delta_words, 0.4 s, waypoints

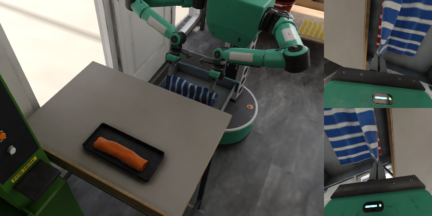R 49 1100 1246, -19 93 -33, -47 -38 -80, 2. L 270 1101 1112, -19 93 -33, 47 38 80, 3. Base. Camera 1941, 0 75 66, 100 0 0

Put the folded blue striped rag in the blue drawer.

R right 34 down 61 away 58 tipaway 0 close 2 L right 32 down 56 away 57 tipaway 0 open 1 B500500500
